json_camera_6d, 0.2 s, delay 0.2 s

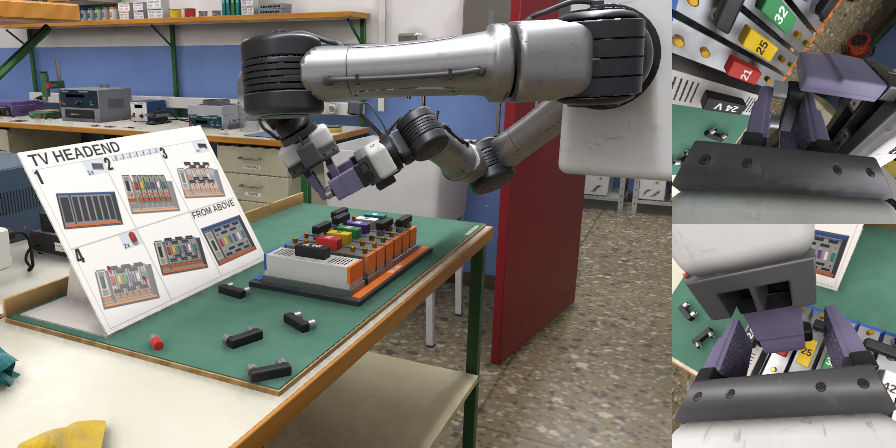R 4 -73 1197, -86 50 9, -4 -25 97, 75. L -9 -66 1197, 51 83 24, 86 -50 -9, 25. Base. Camera 417, -1 -97 -25
{"right": {"position": [0.004, -0.073, 1.197], "rotation": [-0.504, -0.831, -0.237, -0.043, -0.250, 0.967], "gripper": 0.075}, "left": {"position": [-0.009, -0.066, 1.197], "rotation": [-0.044, -0.252, 0.967, 0.862, -0.499, -0.091], "gripper": 0.025}, "base": [0.000, 0.000, 0.000]}

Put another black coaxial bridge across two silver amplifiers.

{"right": {"position": [0.005, -0.074, 1.196], "rotation": [-0.504, -0.831, -0.237, -0.043, -0.250, 0.967], "gripper": 0.044}, "left": {"position": [-0.009, -0.066, 1.197], "rotation": [-0.044, -0.252, 0.967, 0.862, -0.499, -0.091], "gripper": 0.015}, "base": [0.000, 0.000, 0.000]}
